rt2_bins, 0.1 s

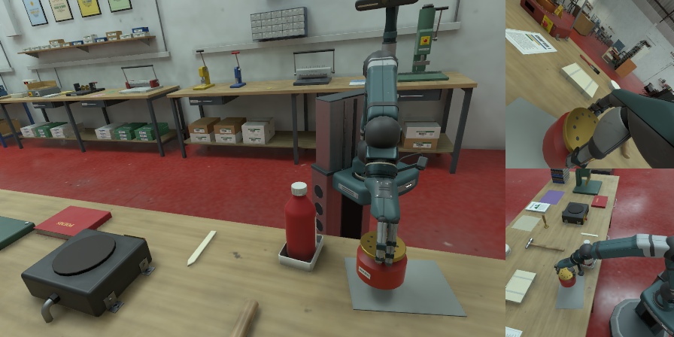R 489 -395 134, 3 -3 -100, 72 -69 4, 83, tips 15 -2 125, 22 96 127, 4 95 126. Camera 836 -812 556, -85 34 -41, 41 91 -10

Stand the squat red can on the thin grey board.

0 129 138 127 128 128 132 75 128 128 128 128 128 128 128 128 128
